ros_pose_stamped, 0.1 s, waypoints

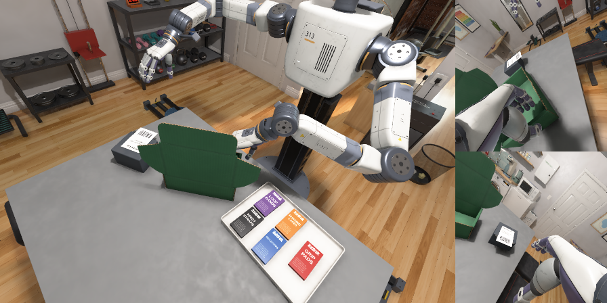R 553 -401 211, 26 5 -97, 95 17 26, 96, tips 15 -12 123, 21 106 124, 4 106 125, -13 107 122, -28 104 102. L 523 29 104, 0 0 -100, -52 86 0, 36, tips 15 -21 124, 21 -72 125, 4 -72 126, -12 -73 122, -27 -75 109. Base. Camera 930 329 655, -51 -45 -73, -72 69 8
right_pose: {position: {x: 0.5529, y: -0.4012, z: 0.2114}, orientation: {x: 0.637, y: 0.759, z: 0.103, w: 0.082}}
right_gripper: {position: 0.0960}
right_thumb: {thumb_x: 0.0150, thumb_y: -0.0121, thumb_z: 0.1231}
right_index: {index_x: 0.0211, index_y: 0.1057, index_z: 0.1242}
right_middle: {middle_x: 0.0040, middle_y: 0.1064, middle_z: 0.1253}
right_ring: {ring_x: -0.0125, ring_y: 0.1068, ring_z: 0.1216}
right_little: {little_x: -0.0281, little_y: 0.1044, little_z: 0.1022}
left_pose: {position: {x: 0.5228, y: 0.0286, z: 0.1042}, orientation: {x: -0.268, y: 0.964, z: 0.001, w: 0.001}}
left_gripper: {position: 0.0362}
left_thumb: {thumb_x: 0.0151, thumb_y: -0.0212, thumb_z: 0.1241}
left_index: {index_x: 0.0209, index_y: -0.0724, index_z: 0.1251}
left_middle: {middle_x: 0.0041, middle_y: -0.0723, middle_z: 0.1258}
left_ring: {ring_x: -0.0124, ring_y: -0.0729, ring_z: 0.1217}
left_little: {little_x: -0.0274, little_y: -0.0749, little_z: 0.1090}
base: {forward: 0.0000, left: 0.0000, turn_left: 0.000}

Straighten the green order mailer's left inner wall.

right_pose: {position: {x: 0.5538, y: -0.4017, z: 0.2126}, orientation: {x: 0.637, y: 0.759, z: 0.102, w: 0.083}}
right_thumb: {thumb_x: 0.0149, thumb_y: -0.0120, thumb_z: 0.1231}
right_index: {index_x: 0.0211, index_y: 0.1056, index_z: 0.1243}
right_middle: {middle_x: 0.0039, middle_y: 0.1063, middle_z: 0.1253}
right_ring: {ring_x: -0.0126, ring_y: 0.1067, ring_z: 0.1216}
right_little: {little_x: -0.0281, little_y: 0.1043, little_z: 0.1022}
left_pose: {position: {x: 0.5219, y: 0.0281, z: 0.0982}, orientation: {x: -0.268, y: 0.964, z: 0.001, w: 0.001}}
left_gripper: {position: 0.0305}
left_thumb: {thumb_x: 0.0151, thumb_y: -0.0262, thumb_z: 0.1241}
left_index: {index_x: 0.0209, index_y: -0.0684, index_z: 0.1251}
left_middle: {middle_x: 0.0041, middle_y: -0.0663, middle_z: 0.1248}
left_ring: {ring_x: -0.0124, ring_y: -0.0679, ring_z: 0.1217}
left_little: {little_x: -0.0274, little_y: -0.0699, little_z: 0.1090}
base: {forward: 0.0000, left: -0.0010, turn_left: 0.000}
